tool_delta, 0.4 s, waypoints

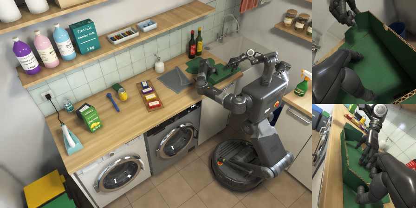R 595 1345 1706, -35 94 -5, -93 -35 -13, 31, tips 16 15 107, 16 78 108, 6 44 74, -10 40 66, -21 39 59. L 428 1385 1667, 1 100 2, -84 2 -55, 96, tips 16 9 123, 21 -106 124, 4 -107 125, -13 -107 121, -28 -104 102. Base. Camera 1401, -5 72 70, 100 8 0

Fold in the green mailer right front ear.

R507527503501512468499t499501499i501500500m500500500r500500500l500500500 L501501508497501500500t500499500i500499500m499498501r500500500l500500500 B500500500
